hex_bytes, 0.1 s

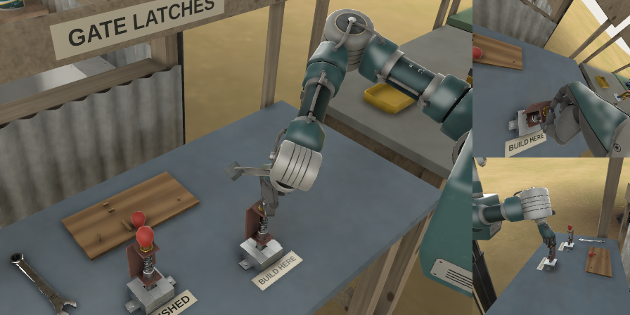R 96 685 718, -1 100 0, -9 0 100, 5, tips 18 32 106, 18 60 108, 7 45 63, -10 43 56, -22 42 51. Base. Camera 837, 3 61 79, 100 -5 0

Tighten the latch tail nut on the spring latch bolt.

7FE7F87FF800800800FFF800800800800800800800800800800800800800800800800800800
